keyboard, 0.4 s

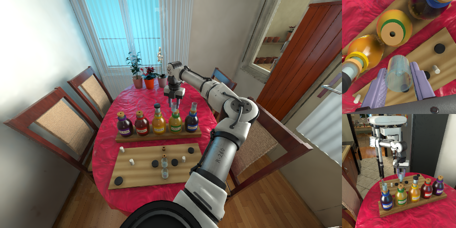R 18 415 572, 0 100 0, 93 0 -35, 35. Base. Head -11 40. Camera 1469, 0 64 77, 100 0 0

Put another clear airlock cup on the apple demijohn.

> d12 f6 w36 x4
